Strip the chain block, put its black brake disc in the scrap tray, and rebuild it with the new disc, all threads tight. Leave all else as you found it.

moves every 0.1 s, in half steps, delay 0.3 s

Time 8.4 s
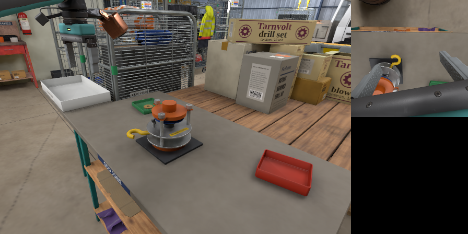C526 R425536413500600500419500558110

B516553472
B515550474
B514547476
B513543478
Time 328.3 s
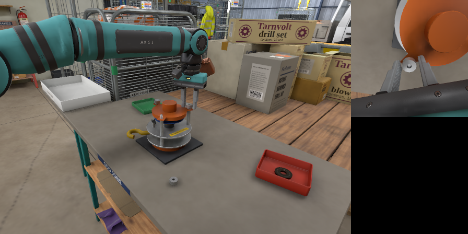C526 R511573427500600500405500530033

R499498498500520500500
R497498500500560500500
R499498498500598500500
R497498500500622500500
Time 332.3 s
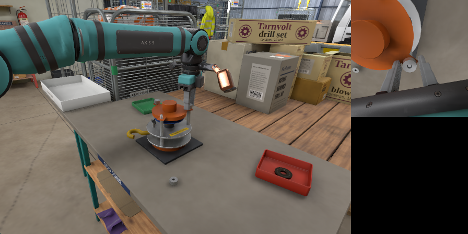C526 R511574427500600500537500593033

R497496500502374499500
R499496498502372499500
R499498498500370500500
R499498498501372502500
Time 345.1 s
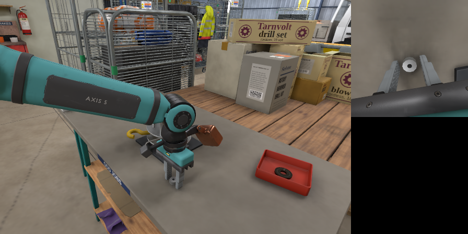C526 R498611368500600500434500575040

R497498500
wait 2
R497474500
R497446503
R494418508
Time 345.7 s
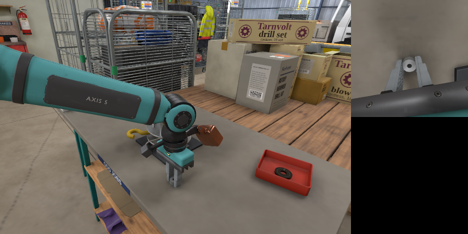C526 R498611368500600500434500575023

R493408516
R489406525
R488408533500498500500
R485414541500490500500
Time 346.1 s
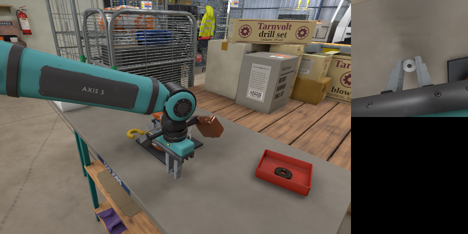C526 R497601369500600500434500575023

R484422547500472500500
R483436545500434500500
R485448541500398500500
R485456541500374500500
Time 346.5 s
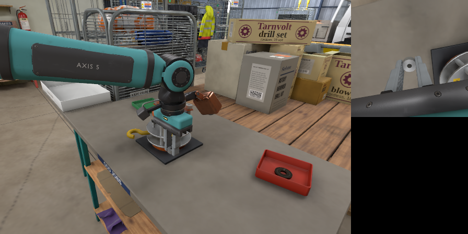C526 R495585376500600500431500573023

R485458541501368502500
R485462544501366502500
R485464544501366502500
R483466545500366500500
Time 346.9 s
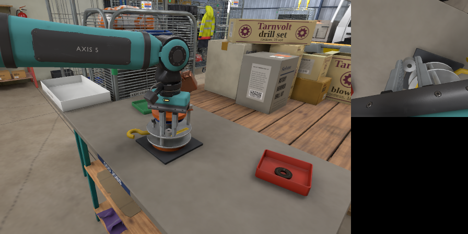C526 R493576384501600500401501517023

R483466545500366500500
R483470548498366501500
R484472550498366501500
R483480551498366501500
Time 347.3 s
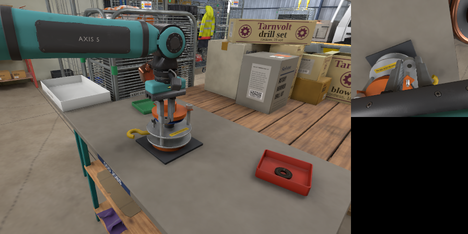C526 R490569392501600500423501437023

R483488548500370500500
R485506538500384500500
R489522525500404500500
R495520512500442500500
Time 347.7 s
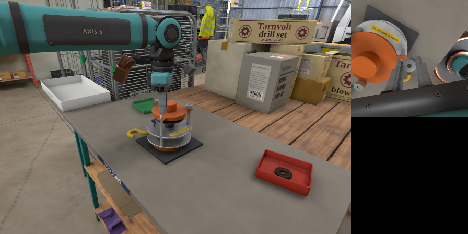C526 R488565401500600500497500400023

R497510503500474500500
hold
hold
hold
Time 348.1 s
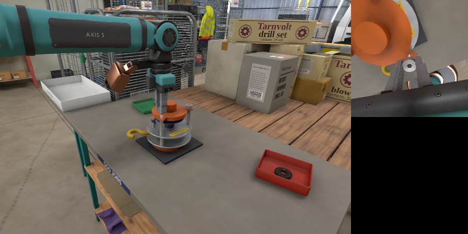C526 R486568406500600500549500413023

hold
R499508498
R499518498
R499516498
R499506498
hold
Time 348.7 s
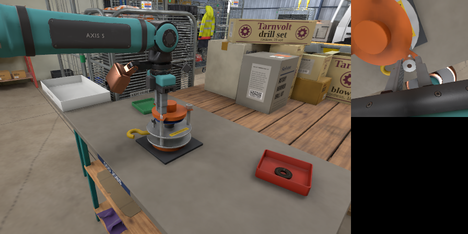C526 R486569406500600500550500413023

hold
R499506498
R499514498500506500500
R497512500500544500500
R498504501500588500500
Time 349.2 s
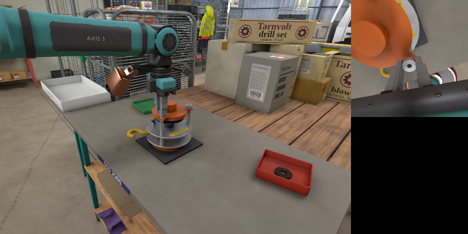C526 R486571406500600500550500413023

R497502500500618500500
R497502500500626500500
R497502500500628500500
R497502500500628500500
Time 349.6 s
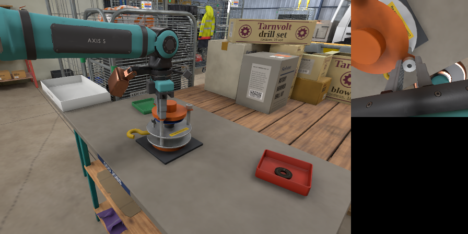C526 R486573406500600500527500404023

R497502500500628500500
R497502500500628500500
R497502500500628500500
R497502500500628500500
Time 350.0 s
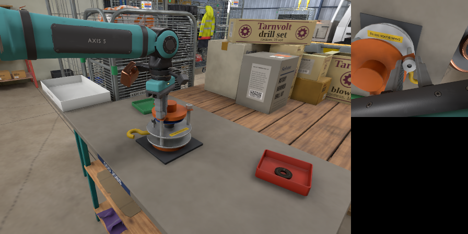C526 R486573406500600500450500414023

R497500500500628500500
R499500498500628500500
R499500498500628500500
R497500500500628500500
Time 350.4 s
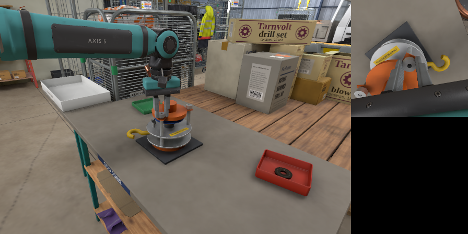C526 R487573406500600500403500477023

R497500500500628500500
R497500500500628500500
R497500500500628500500
R497500500500630500500
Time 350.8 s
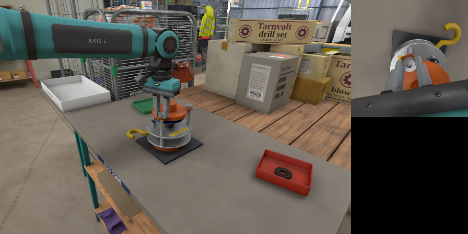C526 R487573406500600500416500555023

R497500500500630500500
R497500500500628500500
R497500500500628500500
R497500500500628500500
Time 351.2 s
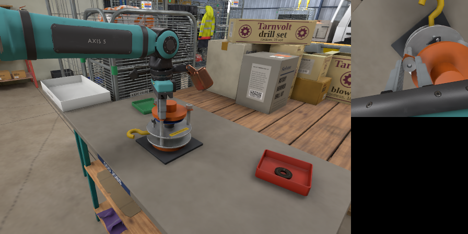C526 R487573406500600500482500598023

R497498500500628500500
R497498500500628500500
R497498500500628500500
R497498500500628500500
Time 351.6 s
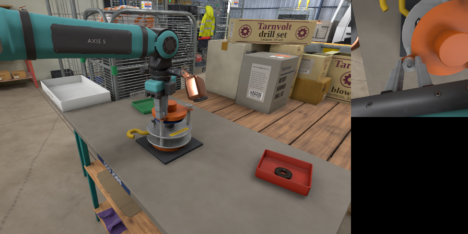C526 R487573406500600500560500580023

R497498500500626500500
R497498500500626500500
R497498500500626500500
R497498500500600500500
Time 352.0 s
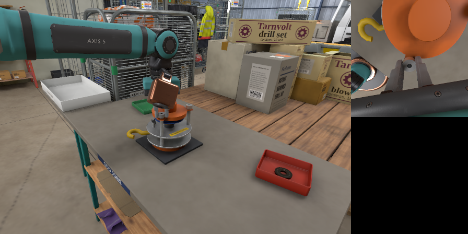C526 R487573406500600500599500512023

R497498500500556500500
hold
hold
hold
